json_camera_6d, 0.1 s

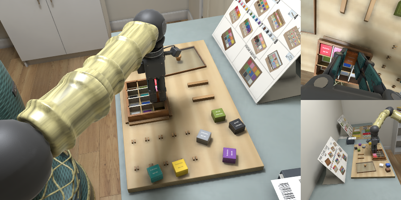R 20 -26 887, 10 70 71, 13 69 -71, 32. Camera 691, -10 -70 -71
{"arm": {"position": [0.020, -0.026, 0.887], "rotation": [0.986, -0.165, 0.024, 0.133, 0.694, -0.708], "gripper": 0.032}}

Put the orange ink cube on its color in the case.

{"arm": {"position": [0.021, -0.024, 0.890], "rotation": [0.986, -0.165, 0.024, 0.133, 0.694, -0.708], "gripper": 0.022}}
